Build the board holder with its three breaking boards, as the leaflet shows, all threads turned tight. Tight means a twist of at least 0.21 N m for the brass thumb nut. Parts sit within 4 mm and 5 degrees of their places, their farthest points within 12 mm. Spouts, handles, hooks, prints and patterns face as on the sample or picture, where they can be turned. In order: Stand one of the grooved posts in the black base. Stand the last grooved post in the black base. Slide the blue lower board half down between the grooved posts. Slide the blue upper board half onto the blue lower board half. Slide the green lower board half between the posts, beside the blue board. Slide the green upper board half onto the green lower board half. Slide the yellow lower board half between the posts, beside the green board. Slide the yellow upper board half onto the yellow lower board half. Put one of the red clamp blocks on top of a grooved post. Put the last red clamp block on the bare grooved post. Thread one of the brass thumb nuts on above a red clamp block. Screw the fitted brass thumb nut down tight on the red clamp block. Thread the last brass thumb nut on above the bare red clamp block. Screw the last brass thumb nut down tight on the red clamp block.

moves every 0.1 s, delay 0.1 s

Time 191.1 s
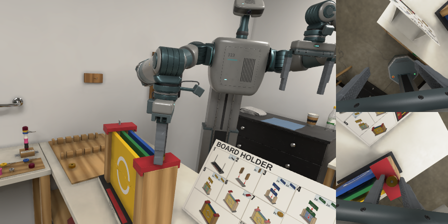C515 R495572383500600500499500400042e478517466 L620521438500600500400500508128e703467451

R500499502500431500500
R500498501500431500500e499489498
R500498501500431500500
R501498501500431500500
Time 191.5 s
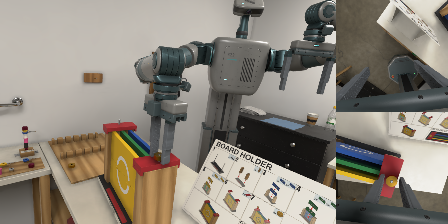C515 R494572383500600500570500429042e477515466 L620521438500600500400500508128e703467451

R501498502500435500500
R501499502500453500500
hold
hold
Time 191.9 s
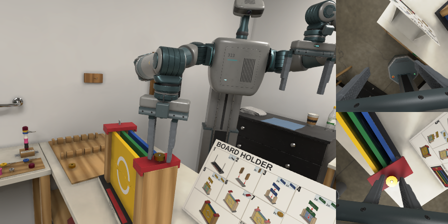C515 R495572383499600500599501487042e476512466 L620521438500600500400500508128e703467451

R500499501500497500460
R500499501500499500460
R501499502500500500460
hold
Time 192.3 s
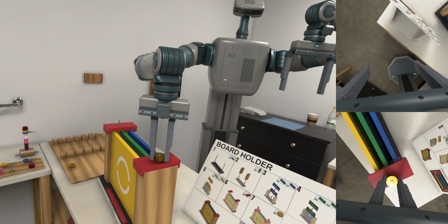C515 R494572383500600500600500492029e476512466 L620521438500600500400500508128e703467451

R501499502500504500500
R501499502500522500500
R501499502500543500500
R501499502500558500500
R501499502500565500500
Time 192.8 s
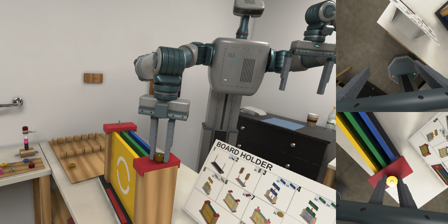C515 R494572383499600500598501479029e476513466 L620521438500600500400500508128e703467451

R501499502500568500500
R501499501500569500500e508504497
R501499501499569500500
R501499501499569500500
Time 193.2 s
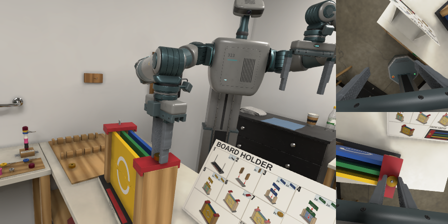C515 R494572383500600500551500414029e477515466 L620521438500600500400500508128e703467451

R501499501499569500500
R501499501499569500500
R501499501499569500500
R501499501499569500500
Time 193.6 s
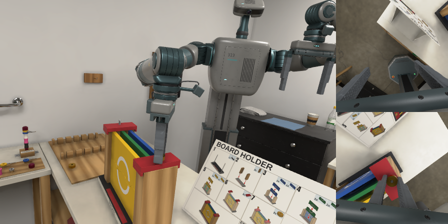C515 R494572383500600500475500403029e478517466 L620521438500600500400500508128e703467451

R501499501500569500500e509506497
R501499501500569500500
R501499501500569500500
R501499501500568500500
